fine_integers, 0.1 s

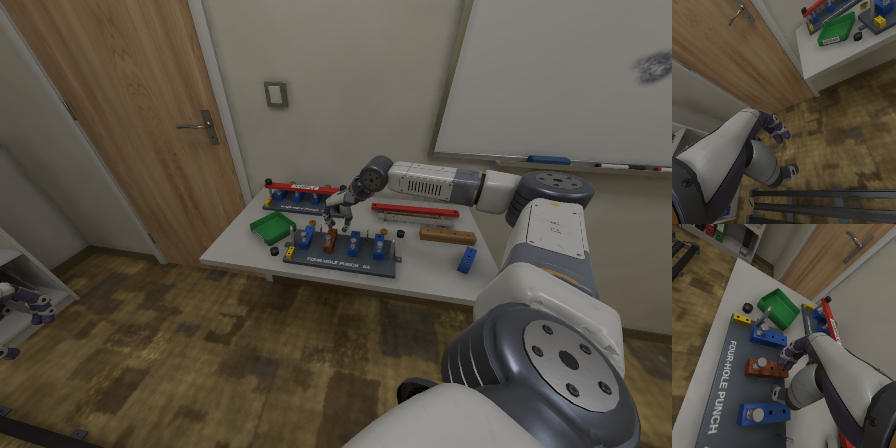R 536 -431 90, 0 -1 -100, 96 26 0, 31, tips 15 24 124, 23 70 125, 6 70 126, -10 40 66, -21 39 60. L 591 202 157, 0 0 -100, -84 54 0, 41, tips 15 -19 124, 24 -75 125, 7 -75 126, -10 -40 66, -21 -39 60. Base. Head -41 37. Camera 115 -57 529, 60 -52 -61, -66 -75 0
53646,-43084,9041,19019,24949,-118,3113,1530,2374,12405,2339,6974,12525,614,7000,12559,-979,4041,6635,-2147,3887,6010,59090,20221,15690,-15037,27542,-33,4104,1464,-1906,12433,2391,-7475,12527,653,-7544,12551,-996,-3997,6605,-2094,-3876,5977,0,0,0,-7154,6543

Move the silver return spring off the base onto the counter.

54365,-40132,8244,17598,25966,-39,3082,1542,2358,12406,2338,6993,12529,613,6993,12562,-984,4042,6644,-2103,3831,5941,59091,20208,15643,-15037,27546,-30,4110,1470,-1886,12434,2393,-7422,12535,650,-7549,12548,-1000,-4002,6622,-2062,-3878,5976,0,-1,1,-7126,6552
